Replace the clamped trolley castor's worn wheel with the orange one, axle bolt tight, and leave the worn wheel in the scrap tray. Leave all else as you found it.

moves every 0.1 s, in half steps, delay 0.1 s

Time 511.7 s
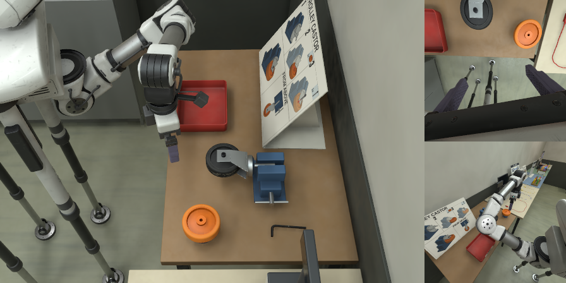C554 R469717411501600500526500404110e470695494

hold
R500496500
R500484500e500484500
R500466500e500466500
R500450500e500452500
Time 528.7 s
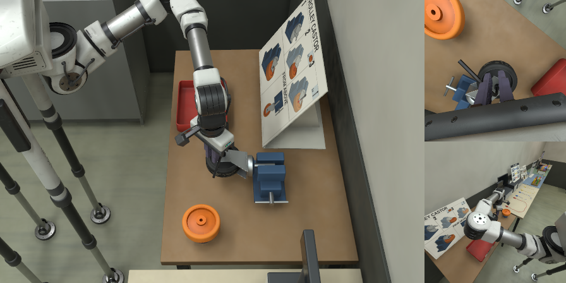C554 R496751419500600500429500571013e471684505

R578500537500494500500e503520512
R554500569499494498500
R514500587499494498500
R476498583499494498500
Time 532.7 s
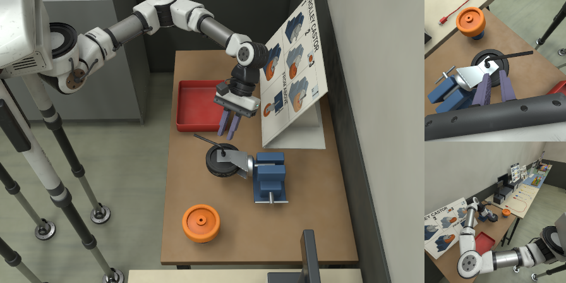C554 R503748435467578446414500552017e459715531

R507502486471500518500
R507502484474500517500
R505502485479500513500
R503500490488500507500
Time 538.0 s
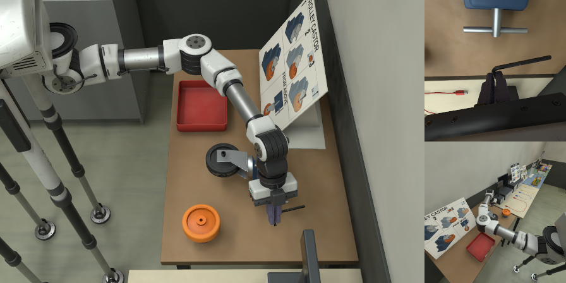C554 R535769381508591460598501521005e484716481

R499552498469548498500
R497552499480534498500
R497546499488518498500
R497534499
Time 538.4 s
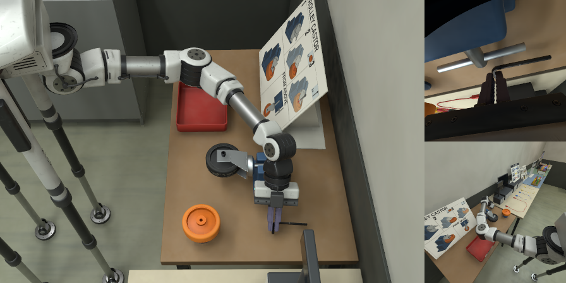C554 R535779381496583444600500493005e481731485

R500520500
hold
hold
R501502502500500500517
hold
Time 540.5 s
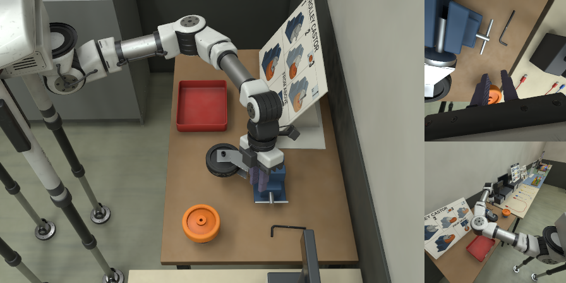C554 R522747398498596471553476419022e481707494

R448490575519556488500
R448492575519558488500
R448494573520558490500
R452500567519558492500
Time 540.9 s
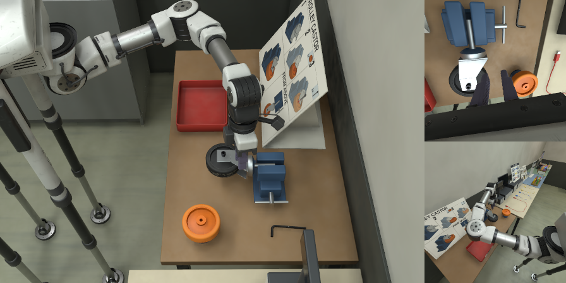C554 R512744413499599484515485402022e476703504

R457508559519556494500
R471520540516544498500
R484526524511530500500
R493520509504516500500
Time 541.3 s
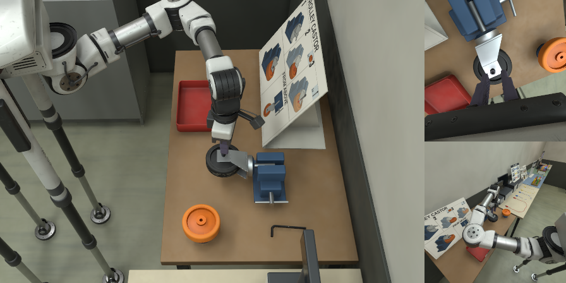C554 R503746425501600498476498403022e473701511

hold
hold
hold
R500518500
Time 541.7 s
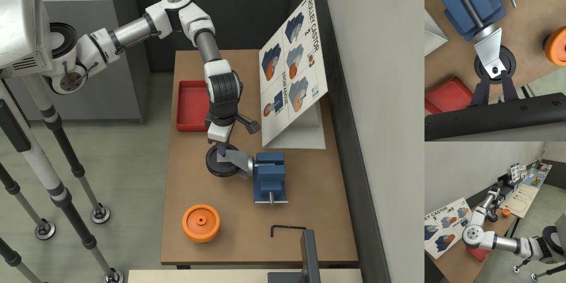C554 R502748426501600500469500405022e473702511

R498536501
R498542501
R500534500
R500518500
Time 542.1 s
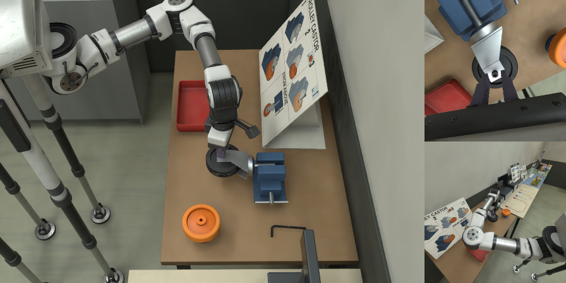C554 R502754426500600500470500405022e473705512

R500506500
hold
hold
R500500500500500500478
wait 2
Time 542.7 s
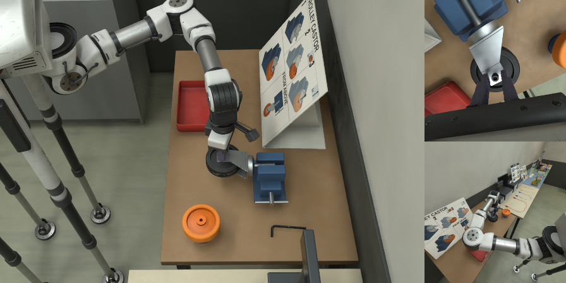C554 R502756427500600500470500405022e473706512

hold
hold
hold
R500498500500490500500
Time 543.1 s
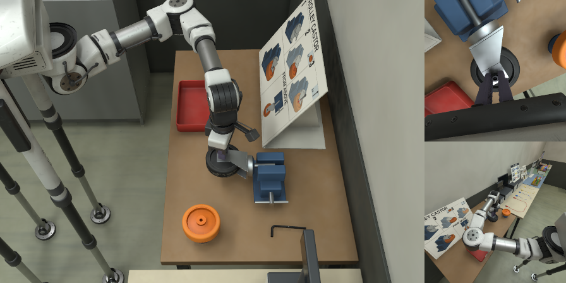C554 R502756427500600500470500405012e473706512

R500496500501476502500
R500494500501464502500
R500494500500460500500e501500497
R500490500500468500500
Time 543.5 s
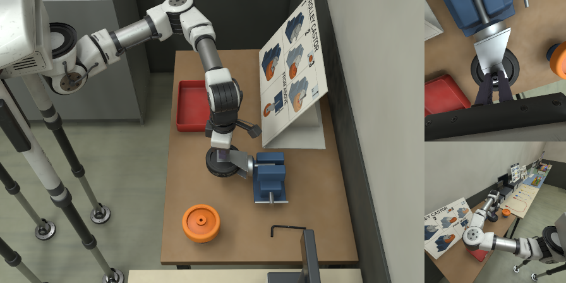C554 R502755426500600500484500401012e473705512

R500484500500484500500
R500466500
R500442500
R496432502
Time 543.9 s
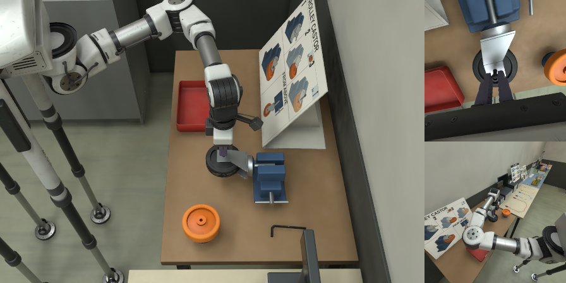C554 R502752426500600500499500400012e473704512

R487438501
R468460500
R440482501
R422502499
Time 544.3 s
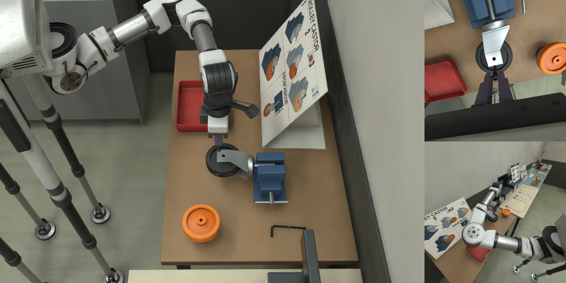C554 R497739426500600500498500400012e472698512

R416514500
R426530500
R442550500
R463568500
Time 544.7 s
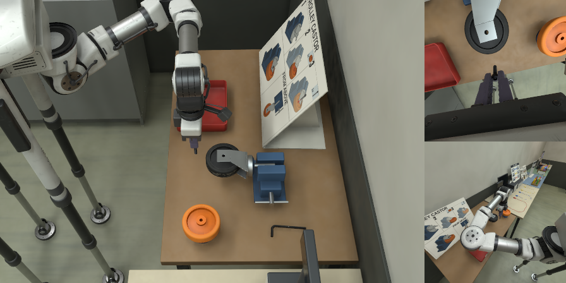C554 R481744426501600500498500400012e470698515

R483580500
R496584500
R500584500
R499576498
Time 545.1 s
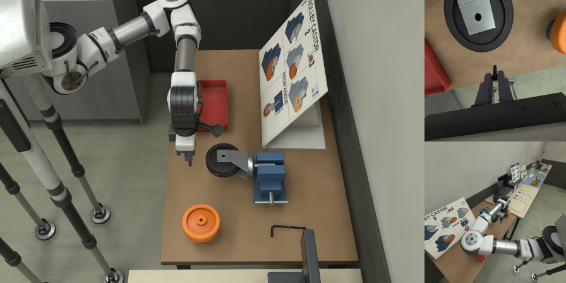C554 R478758426500600500498500400012e470705516

R500562500500500500500
R500542500
R500524500
R500512500
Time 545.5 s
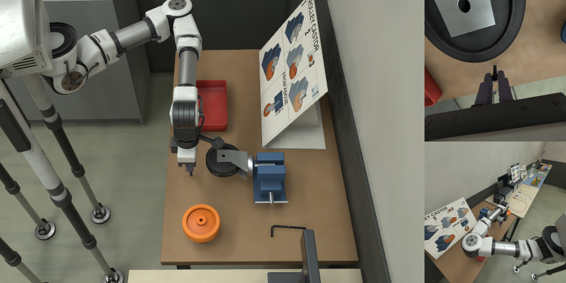C554 R478772426500600500498500400012e471711516

hold
hold
R500500500
hold
hold
R500502500
R500504500
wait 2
R500504500500500500540
R500506500500500500540
R500504500500500500540
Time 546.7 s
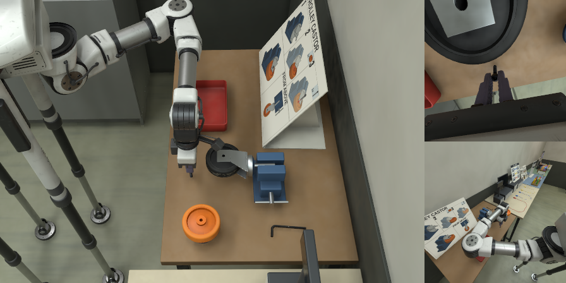C554 R478773426500600500498500400012e471712516

R500504500501500502540
R500502500498500501540
R500496500498500501540
R500486500500500500540
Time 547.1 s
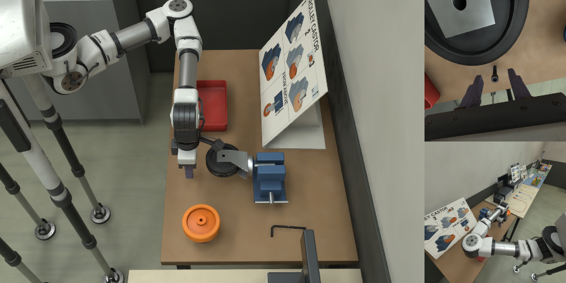C554 R478773426500600500498500400052e471712516

R504476500502500499540
R522468500500498500540
R543466500500498500540
R560478499500498500530
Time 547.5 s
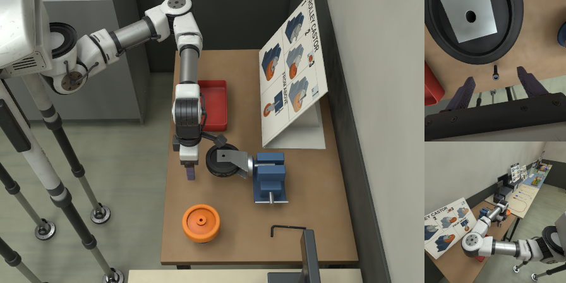C554 R481768426499600500499500400087e471710516

R568492498
R571500499
R569500500
R556500501
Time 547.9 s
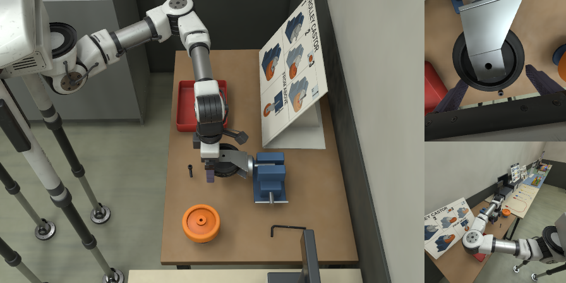C554 R495766426499600500500500400110e472709514

R539500501499498498500e505508491
R522500500
hold
hold
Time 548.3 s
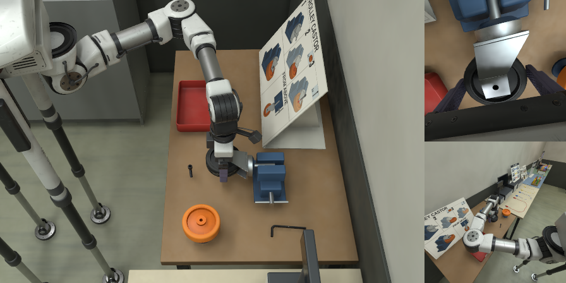C554 R502766427500600500501500400110e473710512

hold
R500500500500500500475
hold
hold
hold
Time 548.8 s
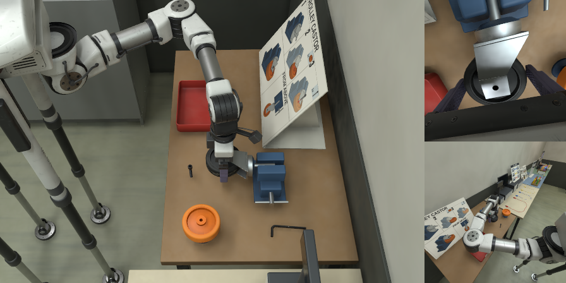C554 R502766426500600500501500400110e473710512

hold
hold
R491500499
R477500501
R455500501
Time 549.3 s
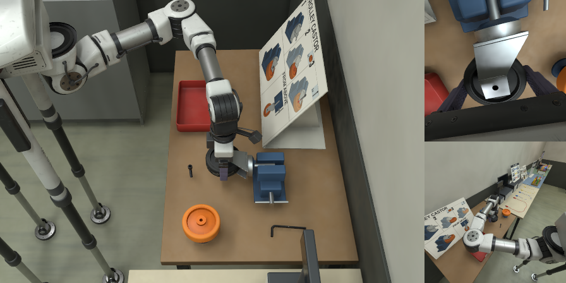C554 R502766426500600500501500400099e473710512

R434500501
R423498518
R428498551
R450496583
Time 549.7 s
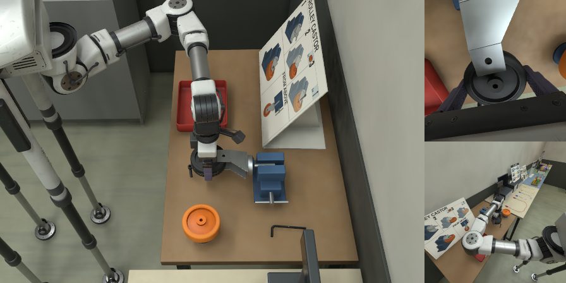C554 R490766427500600500501500400099e471709516

R477498602
R498498611
R506500614
R506498616e406510577
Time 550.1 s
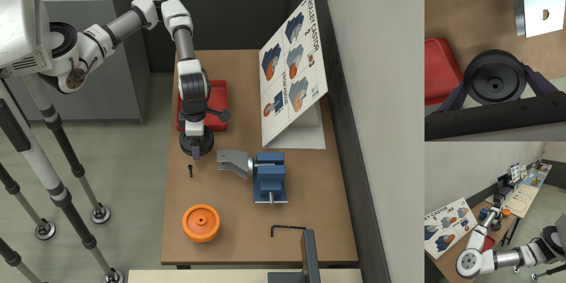C554 R483766447500600499500499400099e456709533

R506498616e403512570
R507498612
R506500610502500499500
R504504600
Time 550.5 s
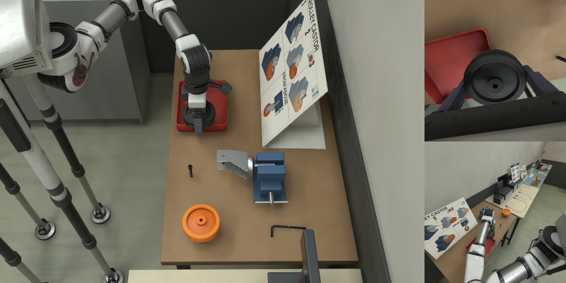C554 R484766471499600499500499400099e437711548

R504510585
R503518561
R502526538
R500522517
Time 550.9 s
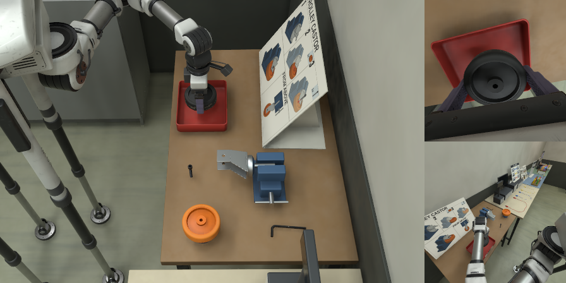C554 R485768488500600500500500400099e423713554

R500510506
R500502500
hold
hold
hold
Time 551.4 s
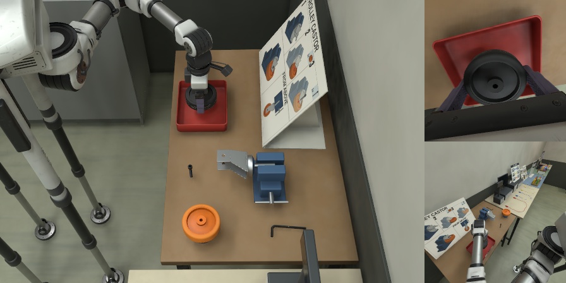C554 R485771491500600500500500400099e421714554

R500518500
R500538500
R500550500
R500546500
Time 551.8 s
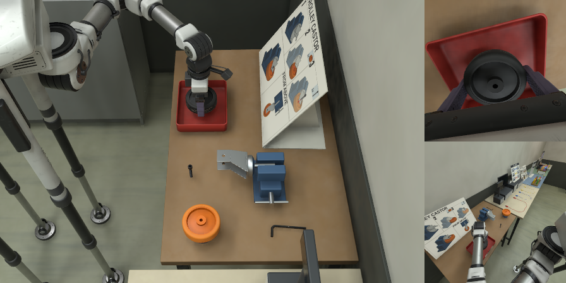C554 R485776491499600500500500400099e421716554

R499534498499500498500
R500520500
R500508500
hold
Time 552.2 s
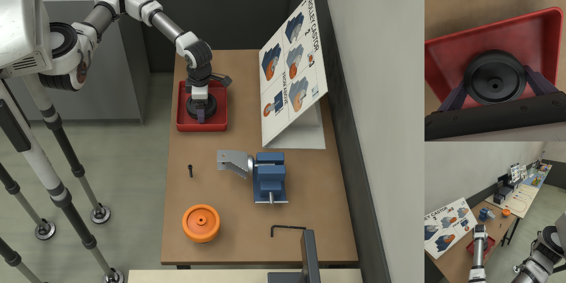C554 R485783491500600500500500400099e421720554

hold
R500502500
R500504500
hold
hold
R500504500500500500514
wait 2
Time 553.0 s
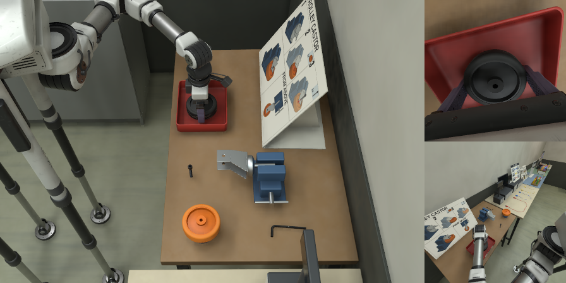C554 R485783491500600500500500400100e421720554

hold
R500486500e498502501
R500464500
R500436500
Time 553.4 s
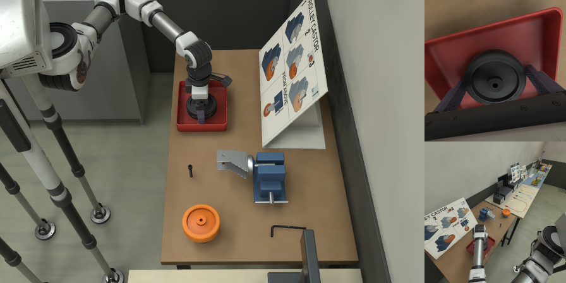C554 R485781491500600500500500400110e421720554

R500412500
R500400494
R501400482
R500414459
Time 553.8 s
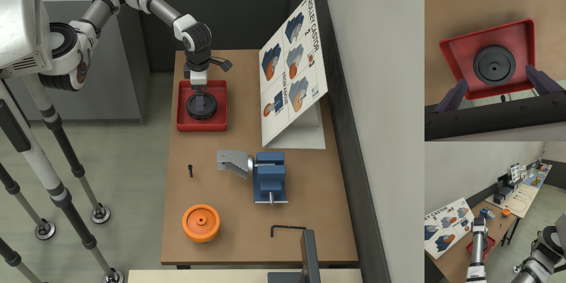C554 R485763490501600500500500400110e421712554

R501438428
R501464402
R502482393501500502500
R501490392
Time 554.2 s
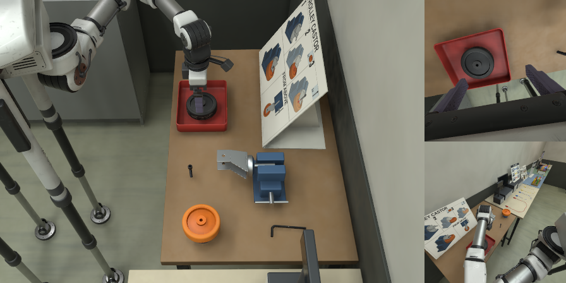C554 R485752474500600500500500400110e432703549

R501496392
R500500390
R501500392
R501500392
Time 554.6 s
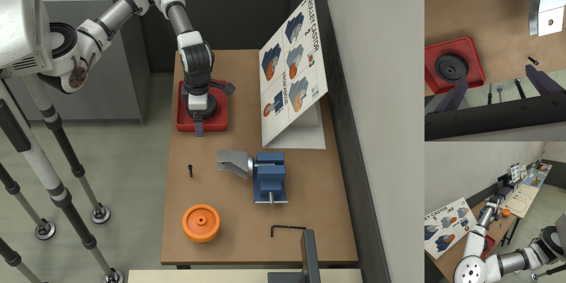C554 R486751451500600501500501400110e451699537

R501500392
R500500390
R501500392
R501502392
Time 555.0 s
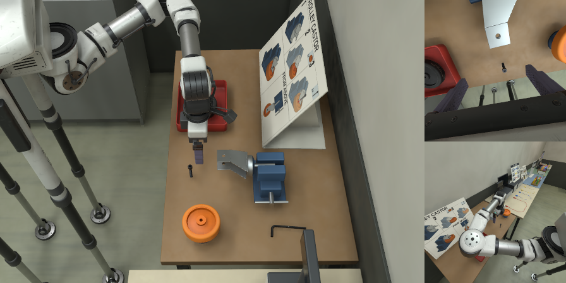C554 R486751428500600500500500400110e466696519

R501500392
R503500391
R503500391500500500500
R501502392
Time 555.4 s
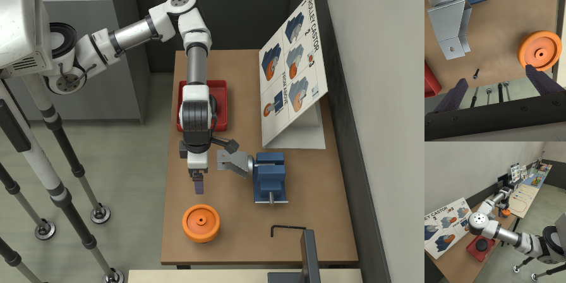C554 R487751406500600500500500400110e477694499

R499504392
R501512407
R502526430
R500536459
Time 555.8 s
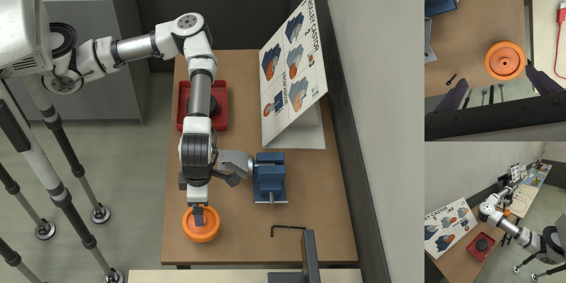C554 R487752385500600501500501400110e482695477

R501536480
R500526496
R500514500
hold
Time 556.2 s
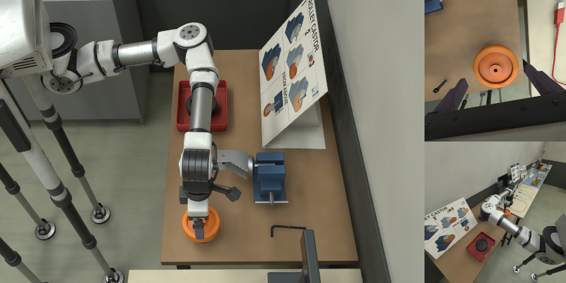C554 R487758381500600500500500400110e483698472

hold
hold
R500516500
R501534497
R501550497
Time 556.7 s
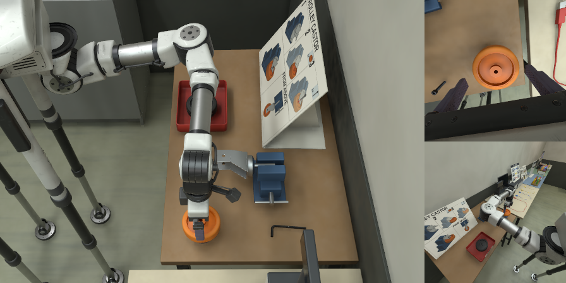C554 R487760381500600500500500400110e483699472

R499550498
R498544501
R500532500
R500518500
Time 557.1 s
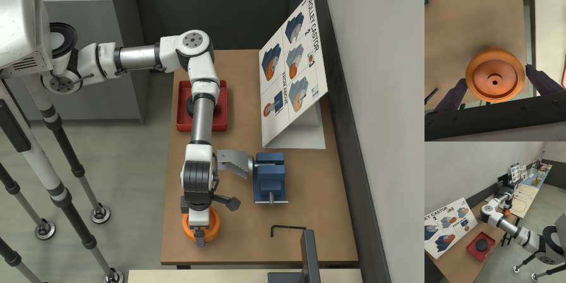C554 R487770381500600500500500400110e484703471

hold
hold
R500500500
R500500500500500500475
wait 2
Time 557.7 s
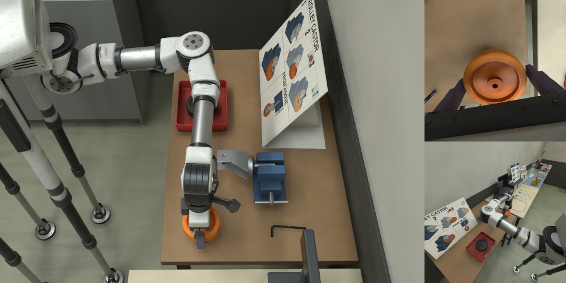C554 R487772381500600500500500400110e484705471

hold
hold
hold
R500496500
R500480500
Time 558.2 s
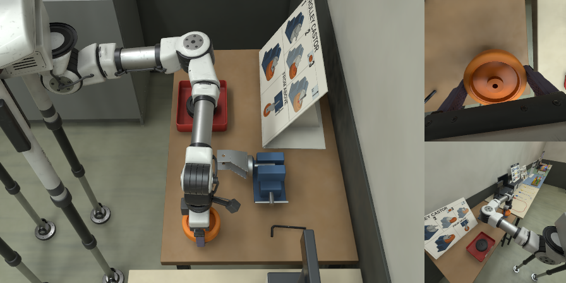C554 R487772381500600500500500400099e484705471

R500462506
R493462535
R486476571
R481488590
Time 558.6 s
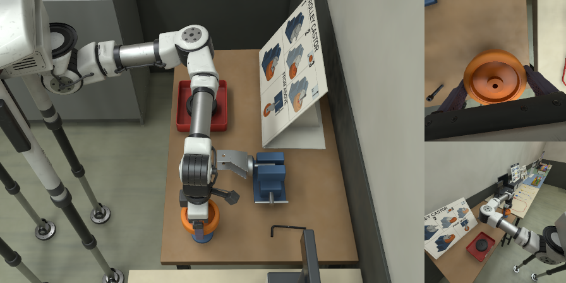C554 R486766386500600500500500400099e484702474

R478496595
R478500595
R479500597
R483498596
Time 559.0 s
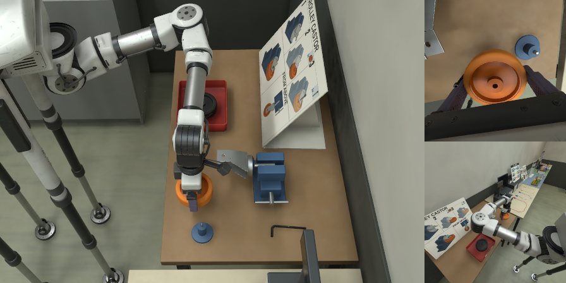C554 R482765405500600500500500400099e480700493

R490498593e461504596
R514500581
R537500565
R554500538
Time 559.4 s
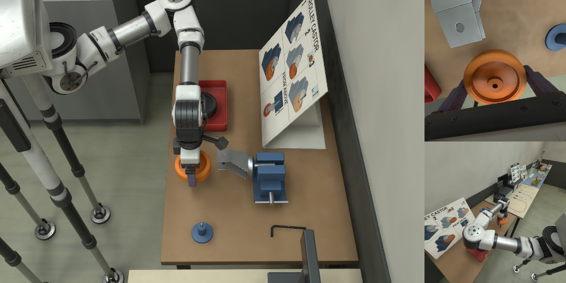C554 R482765423500600500500500400099e472700511

R555500514500500500500
R543500500
R530500499
hold
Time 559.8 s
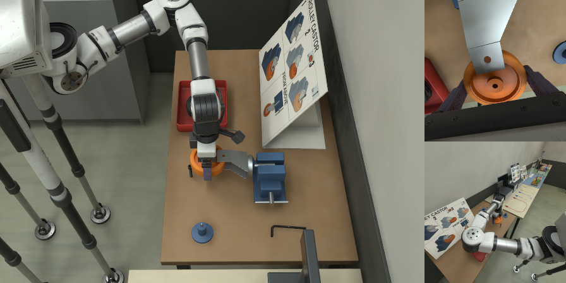C554 R492765426500600500500500400099e471701514

R504500500
hold
hold
R504498500
R508498499
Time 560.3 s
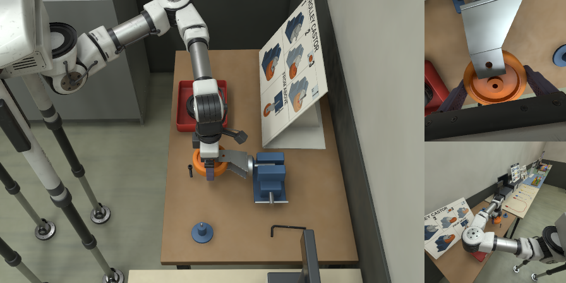C554 R493766426500600500500500400099e471701514

R508498499
R506500500
R504502500
R504504500
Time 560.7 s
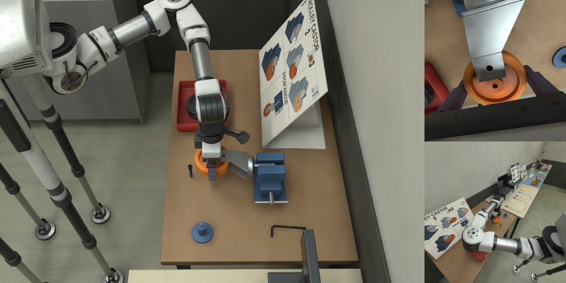C554 R494765426500600500500500400099e471701513

R509504501
R513502499
hold
hold
